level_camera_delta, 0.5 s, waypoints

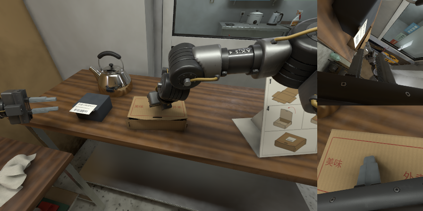R -3 358 455, -22 76 62, 94 0 34, 0. L -394 315 392, 88 21 41, 7 -94 33, 26. Base. Head 7 39. Camera 443, 0 63 77, 100 0 0

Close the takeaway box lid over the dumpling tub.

R500507491498500500500 L500500500 B500500500
